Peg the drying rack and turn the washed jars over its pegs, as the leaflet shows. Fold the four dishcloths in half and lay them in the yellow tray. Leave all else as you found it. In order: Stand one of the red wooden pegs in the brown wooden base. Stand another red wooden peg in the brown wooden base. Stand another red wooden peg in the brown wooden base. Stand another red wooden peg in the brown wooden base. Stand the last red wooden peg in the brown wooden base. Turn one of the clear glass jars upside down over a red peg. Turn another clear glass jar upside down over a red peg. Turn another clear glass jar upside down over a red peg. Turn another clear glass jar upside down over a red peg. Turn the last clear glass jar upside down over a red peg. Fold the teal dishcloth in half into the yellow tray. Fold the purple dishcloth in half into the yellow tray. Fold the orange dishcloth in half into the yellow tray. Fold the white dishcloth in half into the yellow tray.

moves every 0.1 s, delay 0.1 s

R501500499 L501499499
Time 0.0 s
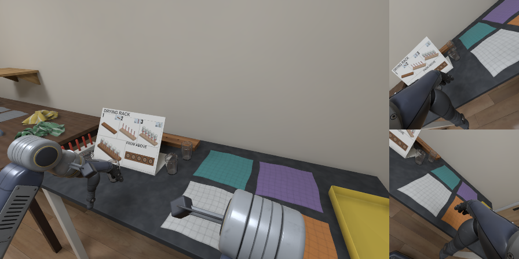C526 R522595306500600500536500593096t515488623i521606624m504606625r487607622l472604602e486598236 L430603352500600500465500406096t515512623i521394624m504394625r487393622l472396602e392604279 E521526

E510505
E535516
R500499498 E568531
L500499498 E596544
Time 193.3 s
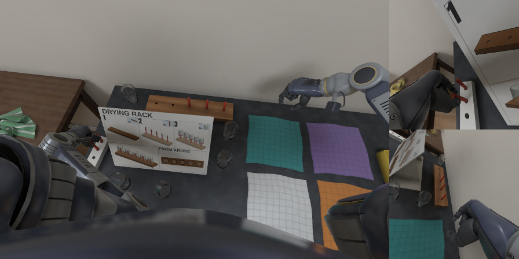C564 R584637342500600500423500564014t515526624i515568626m506544574r490540566l479539559e622582252 L388676318493599492525494403001t515464625i516441626m507456574r490460566l479461559e454630249 E506564

Lt501495499i501505499m500500497l500500497
Lm500500497r500500497
Lm500500497r500499498
Ll500499499
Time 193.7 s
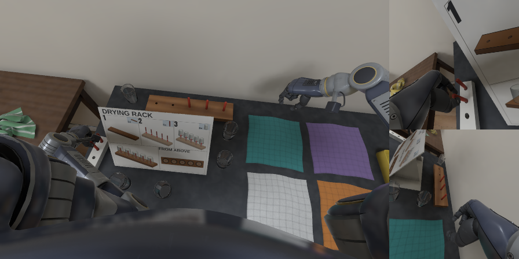C564 R584637342500600500423500564014t515526624i515568626m506544574r490540566l479539559e622582252 L388676318493599492525494403000t515464625i516441626m507456571r490460563l478460556e454630249 E506564

hold
L499499499
L500496499
L500491500
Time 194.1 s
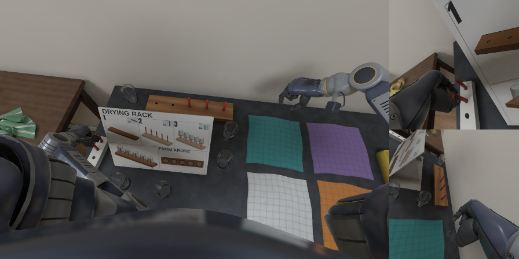C564 R584637342500600500423500564014t515526624i515568626m506544574r490540566l479539559e622582252 L388676318493599492525494403000t515464625i516441626m507456569r490459561l478460555e454630249 E506564

L501485500
L500480500
L500480499
L500476499
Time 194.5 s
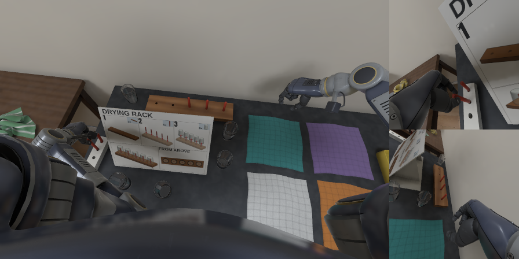C564 R584637342500600500423500564014t515526624i515568626m506544574r490540566l479539559e622582252 L388668319493599492525494403000t515464625i516441626m507456569r490459561l478460555e453630248 E506564

L499468499
L499460500e481500502
L499455500e476500504
L500455506
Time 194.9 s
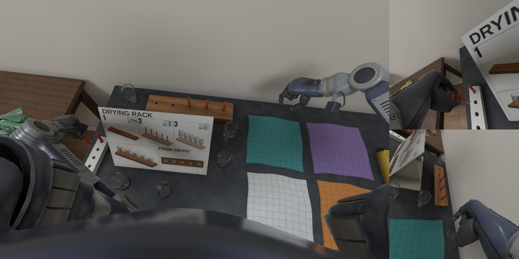C564 R584637342500600500423500564014t515526624i515568626m506544574r490540566l479539559e622582252 L388653319493599493525494403000t515464625i516441626m507456569r490459561l478460555e448630248 E506564

L499461512500502499500
L500472516500507499500
L500485514500512499500
L500493512500516498500
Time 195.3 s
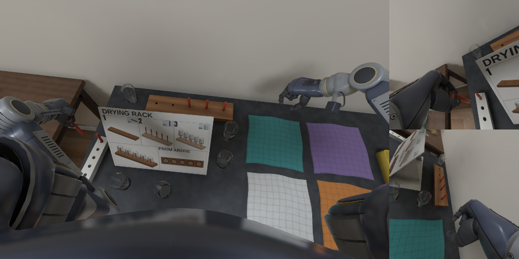C564 R584637342500600500423500564014t515526624i515568626m506544574r490540566l479539559e622582252 L388639324493600493520494402000t515464625i516441626m507456569r490459561l478460555e433629251 E506564

L500495513500517498500
L501497515500517498500
L501499518501517499500
L500500520501517499500
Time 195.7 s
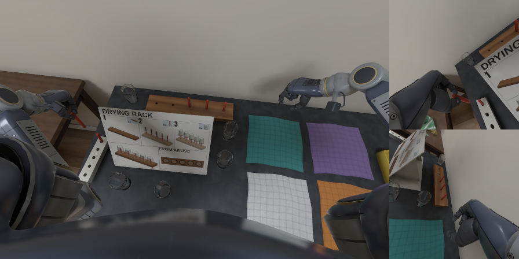C564 R584637342500600500423500564014t515526624i515568626m506544574r490540566l479539559e622582252 L389636331494600494492494401000t515464625i516441626m507456569r490459561l478460555e422626255 E506564

L500500520501517498500e475488510
L500500520501517498500
L500500520501517499500
L501500521500517499500
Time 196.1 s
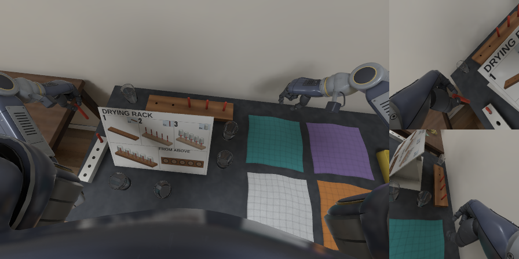C564 R584637342500600500423500564014t515526624i515568626m506544574r490540566l479539559e622582252 L389636341495600496466495406000t515464625i516441626m507456569r490459561l478460555e412621259 E506564

L501500520500517499500
L502500520501517499500
L503500519501517498500
L503500518501517498500
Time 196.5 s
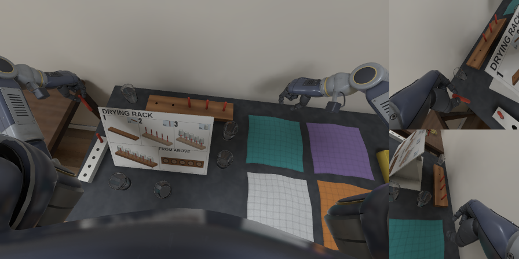C564 R584637342500600500423500564014t515526624i515568626m506544574r490540566l479539559e622582252 L390637351496600498442496419000t515464625i516441626m507456569r490459561l478460555e404614267 E506564

L504499518501517499500
L506499517501517499500
L508500516500517499500
L509500515500516499500
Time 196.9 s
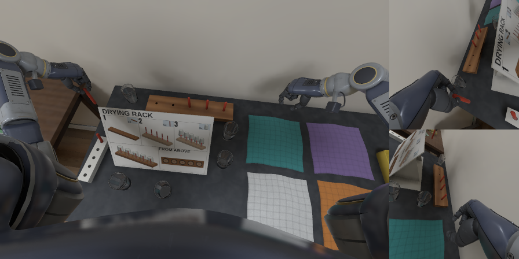C564 R584637341500600500423500564014t515526624i515568626m506544574r490540566l479539559e622582252 L392637359498600499422498437000t515464625i516441626m507456569r490459561l478460555e399606277 E506564

L511499514501516499500
L512499514501517499500
L514500513500517498500
L522500515500512499500
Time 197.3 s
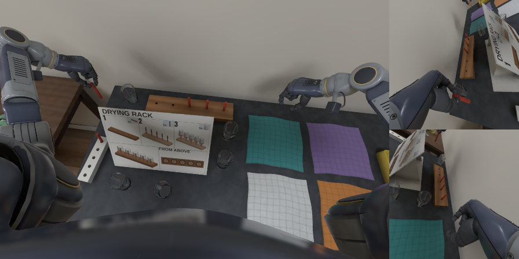C564 R584637341500600500423500564014t515526624i515568626m506544574r490540566l479539559e622582251 L397637366499600500409499459000t515464625i516441626m507456569r490459561l478460555e399598288 E506564

L534500518500506500500
L543500516e513502511
L547500511
L548500507
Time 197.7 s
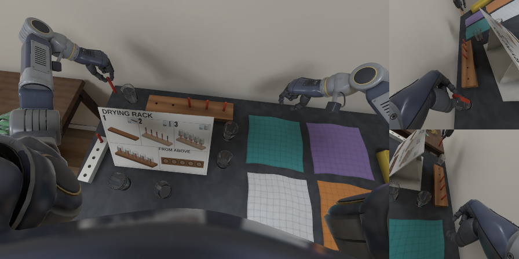C564 R584637341500600500423500564014t515526624i515568626m506544574r490540566l479539559e622582251 L413638373500600499405499468000t515464625i516441626m507456569r490459561l478460555e403596295 E506564

L548501503
L548501501
L548500501
L548500501
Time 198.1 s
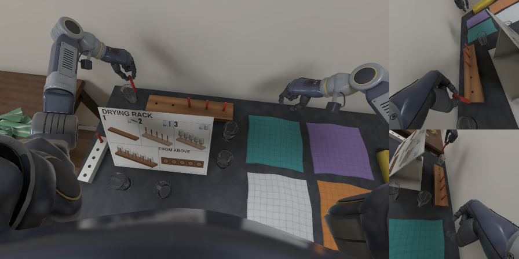C564 R584637341500600500423500564014t515526624i515568626m506544574r490540566l479539559e622582251 L434638376500600499405499467000t515464625i516441626m507456569r490459561l478460555e410602296 E506564

L548501501e514505505
L548501501e513503506
L548503501
L543509501t502495498r500500499
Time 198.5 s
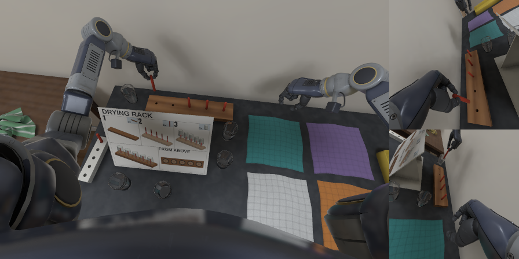C564 R584637341500600500423500564014t515526624i515568626m506544574r490540566l479539559e622582251 L453639377500600499406499467000t515464625i516441626m507456569r490459561l478460555e416604298 E506564

L534517500
L522521499
L510520499501500499500
L503514499
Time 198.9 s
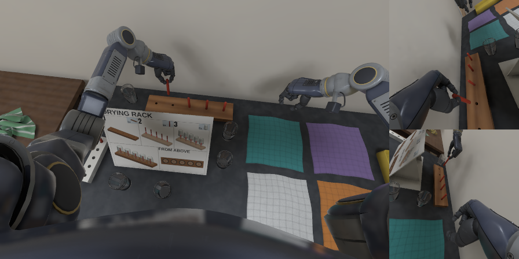C564 R584637341500600500423500564014t515526624i515568626m506544574r490540566l479539559e621582251 L469647377500600499405499467000t517463624i516441626m507456569r490459561l478459555e423607299 E506564

L499506499
hold
L499499499t500496499
hold
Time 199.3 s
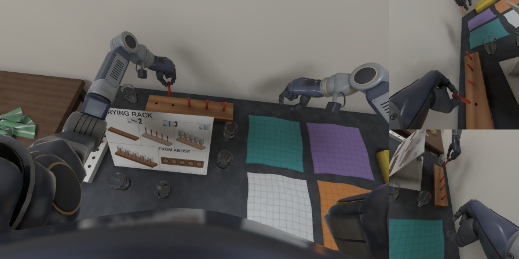C564 R584637341500600500423500564014t515526624i515568626m506544574r490540566l479539559e622582251 L470649377500600500405500467000t517463624i516441626m507456569r490459561l478459555e424608299 E506564

Le495495503
Le487489505
Le484486506
L499499499e484485506
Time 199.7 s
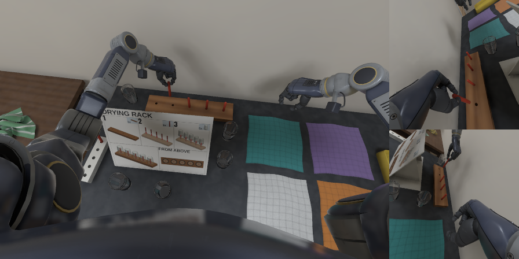C564 R584637341500600500423500564014t515526624i515568626m506544574r490540566l479539559e621582251 L470650377500600500405500467000t517464624i516441626m507456569r490459561l478459555e421606299 E506564

Le484484507
Le485482507
Le486481507
Le487480508
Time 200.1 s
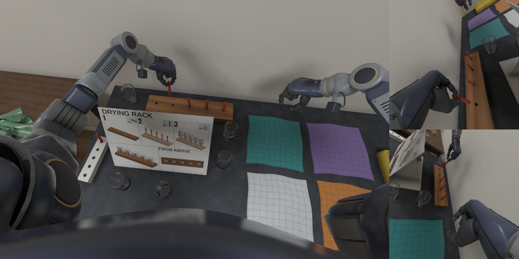C564 R584637341500600500423500564014t515526624i515568626m506544574r490540566l479539559e622582251 L470649378500600500405500467000t517464624i516441626m507456569r490459561l478460555e414599301 E506564

Le489479508
Le491479508
Lt499496499e493480508
L499500498
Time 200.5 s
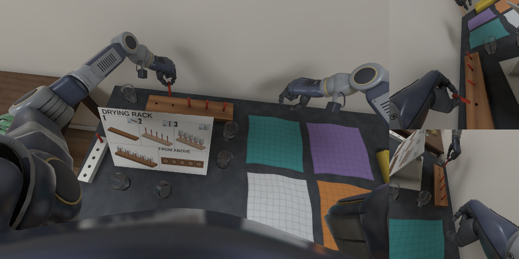C564 R584637341500600500423500564014t515526624i515568626m506544574r490540566l479539559e622582251 L470649378500600500406500467000t517464624i516441626m507456569r490459561l478459555e408590304 E506564

hold
hold
L500500499
L500504499
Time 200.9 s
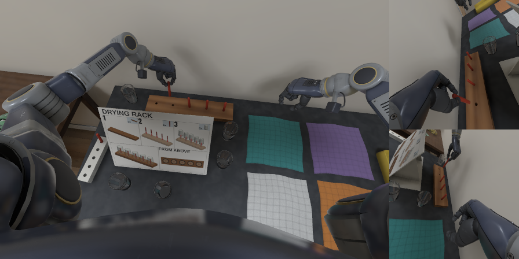C564 R584637341500600500423500564014t515526624i515568626m506544574r490540566l479539559e622582251 L470649377500600500406500467000t516464624i516442626m507456569r490459561l478460555e407587305 E506564

L500508498
L499514498501500499500
L499519499502500498500e505509498
L499522499502500498500
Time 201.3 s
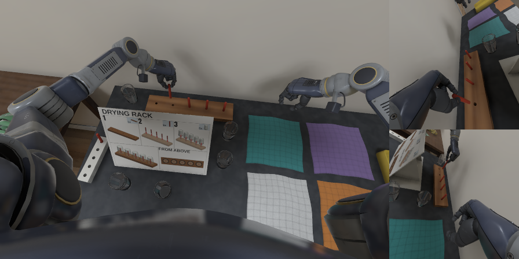C564 R584637341500600500423500564014t515526624i515568626m506544574r490540566l479539559e622582251 L470655377501600501405501467000t516464624i516442626m507456569r490459561l478459555e408590304 E506564

L499524498502500498500
L499523498502500498500
L499520499502500498500
L499515499
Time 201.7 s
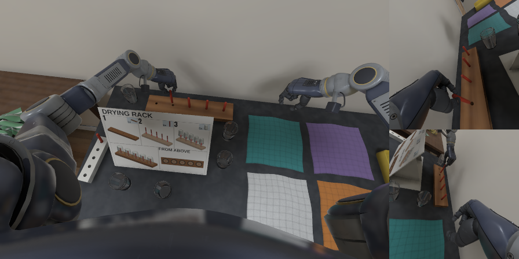C564 R584637341500600500423500564014t515526624i515568626m506544574r490540566l479539559e622582251 L470665377504600503406505467000t515464624i516442626m507456569r490459561l478459555e411595302 E506564

L500511498501500499500
L500505498
hold
L499499499
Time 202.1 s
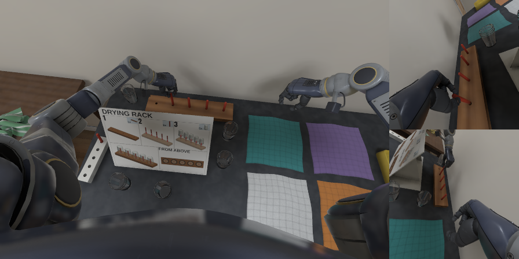C564 R584637341500600500423500564014t515526624i515568626m506544574r490540566l479539559e622582251 L470669377506600504406507468000t515464624i516442626m507456569r490459561l478459555e413598301 E506564

hold
L499499499
hold
L498499499
L498500499
L499501499
L500503498
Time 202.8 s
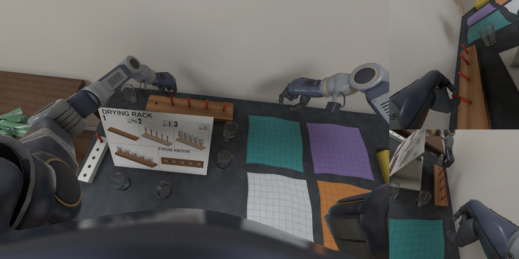C564 R584637341500600500423500564014t515526624i515568626m506544574r490540566l479539559e622582251 L469669377506600504406507468000t515464624i516442626m507456569r490459561l478459555e413598301 E506564

L499503498
L499504499
L500505499
L500506499
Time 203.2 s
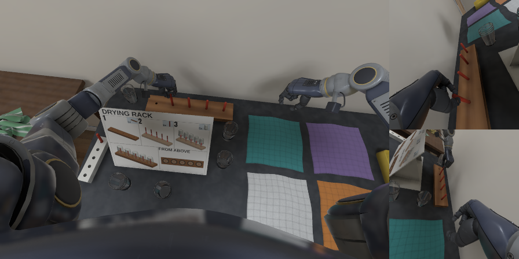C564 R584637341500600500423500564014t515526624i515568626m506544574r490540566l479539559e622582251 L469671377506600504406507468000t515464624i516442626m507456569r490459561l478459555e413599301 E506564

L500506499
L499507498
L499508498
L499506499
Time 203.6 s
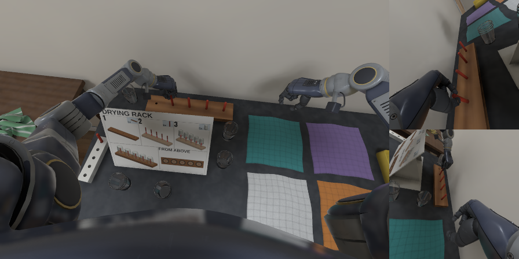C564 R584637341500600500423500564014t515526624i515568626m506544574r490540566l479539559e622582251 L469674377506600504406507468000t515464624i516442626m507456569r490459561l478459555e415600301 E506564

L500503499
hold
Lt500497499
Lt500497499
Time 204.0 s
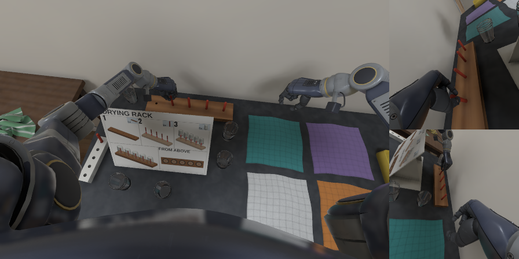C564 R584637341500600500423500564014t515526624i515568626m506544574r490540566l479539559e622582251 L469676377506600504406507468000t516462624i517444625m507456569r490459561l478459555e416601301 E506564

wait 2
Lt500499500i500501500
Lt500501500i500499500
Lt500502500i500498500
Lt500504500i500496500
Lt500505500i500495500
Lt500508500i499493500m500500502r500500502l500500502
